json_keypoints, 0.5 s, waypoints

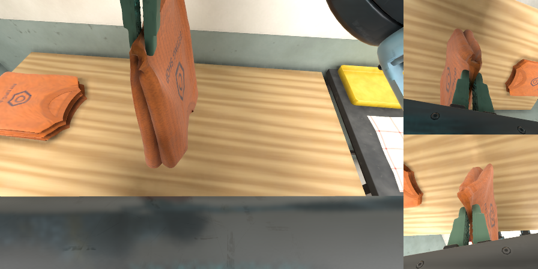R 564 50 438, 2 19 -98, -11 -98 -19, 7. L 369 72 436, 3 21 -98, 10 97 21, 7. Base. Head 0 57. Camera 145 0 570, 54 0 -84, 0 -100 0
{"right": {"points": [561.4, 27.6, 556.1, 565.6, 63.6, 440.9, 562.7, 37.0, 435.7]}, "left": {"points": [365.8, 47.0, 553.8, 370.6, 85.2, 439.3, 367.9, 58.8, 433.6]}, "base": [0.0, 0.0, 0.000], "head": [-0.001, 0.999]}

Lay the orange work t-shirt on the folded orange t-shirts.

{"right": {"points": [561.7, 27.6, 556.5, 565.9, 62.2, 441.0, 563.2, 37.9, 436.3]}, "left": {"points": [365.6, 47.5, 554.1, 370.1, 84.1, 439.3, 367.7, 60.3, 434.2]}, "base": [27.5, 78.4, -0.001]}
